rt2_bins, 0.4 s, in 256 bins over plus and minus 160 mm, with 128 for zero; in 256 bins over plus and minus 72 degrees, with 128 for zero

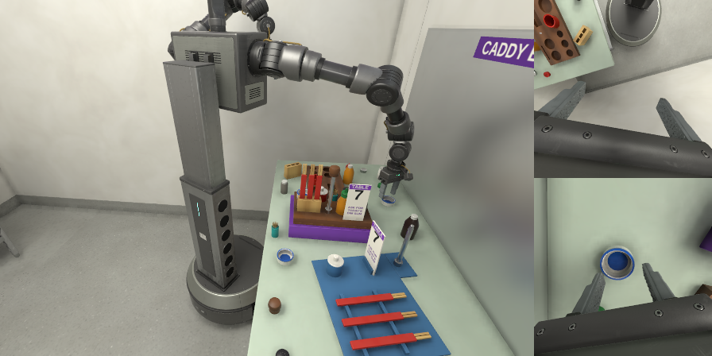R 305 -706 873, 0 0 -100, -87 50 0, 59. L 315 -35 1299, 0 0 -100, 0 100 0, 110. Base. Camera -761 -817 1507, 70 50 -51, 58 -81 0

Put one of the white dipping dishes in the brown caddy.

0 130 118 126 128 128 128 119 128 128 128 128 128 128 0 128 128 128
